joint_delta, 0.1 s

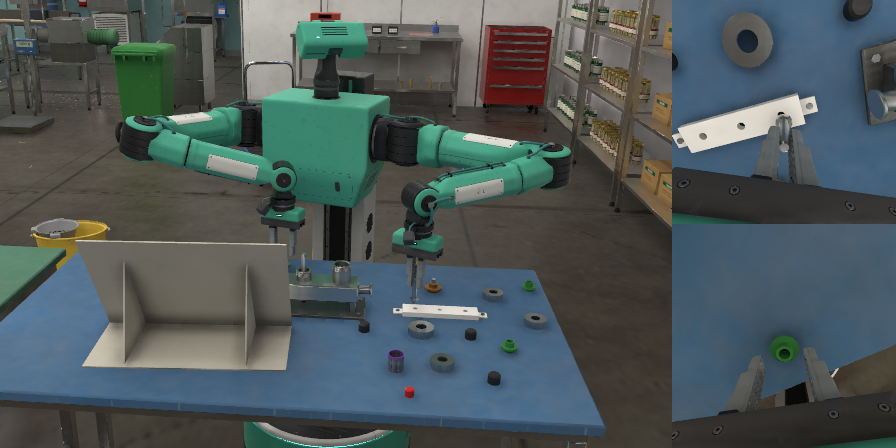R joints 96 16 -108 134 -98 75 -62, 310 -17 895, 0 0 -100, 0 -100 0, 42. L joints 92 79 -99 127 86 -84 38, 431 384 922, 0 0 -100, -17 -99 0, 11. Torso joints 611. Base. Camera 1953 748 1634, -88 -33 -34, -36 93 2

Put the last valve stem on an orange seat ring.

R500501500500500500499500 L528465534505543454536489 B500500500
